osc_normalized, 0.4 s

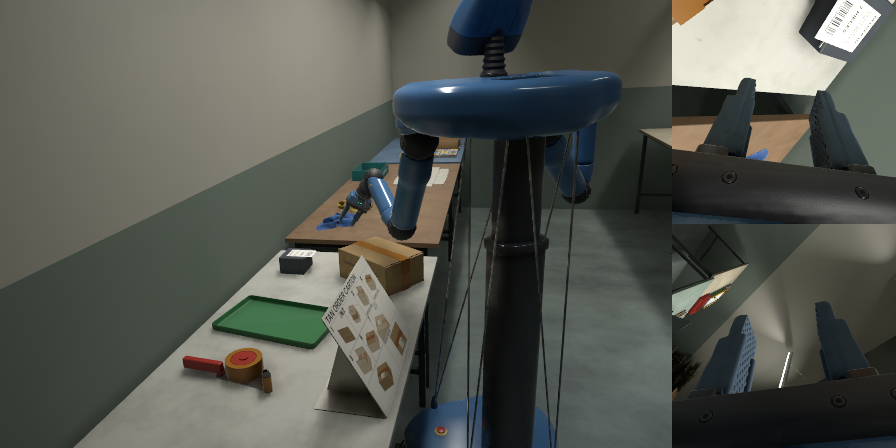R 388 -589 614, 83 -52 -20, 53 65 54, 50. L 615 320 215, 33 45 -83, 14 84 52, 46. Base. Camera -1360 822 850, 93 -21 -30, -24 -97 -7

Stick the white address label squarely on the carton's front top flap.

[0.000, 0.000, 0.000, 0.000, 0.000, 0.000, -0.07, 0.112, 0.565, -0.283, 0.458, 0.396, -0.043, 0.03, 0.000, 0.000, 0.000]
